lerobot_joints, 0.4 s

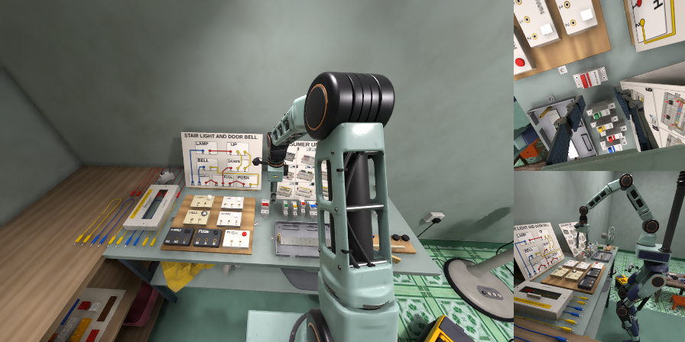R joints -5 34 7 99 -6 47 -73, 533 90 110, 1 -1 -100, 100 -4 1, 64. Torso joints 351. Base. Camera 4 139 696, 76 4 -65, 5 -100 0
{"j1.pos": -5.3, "j2.pos": 34.4, "j3.pos": 6.7, "j4.pos": 98.9, "j5.pos": -5.7, "j6.pos": 46.6, "j7.pos": -73.3, "grip.pos": 47, "t1.pos": 350.6, "forward.pos": 0.0, "left.pos": 0.0, "turn_left.pos": 0.0}

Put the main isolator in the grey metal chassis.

{"j1.pos": -8.6, "j2.pos": 34.5, "j3.pos": 7.2, "j4.pos": 100.1, "j5.pos": -5.5, "j6.pos": 45.2, "j7.pos": -69.2, "grip.pos": 47, "t1.pos": 350.5, "forward.pos": -0.3, "left.pos": -0.1, "turn_left.pos": 0.0}
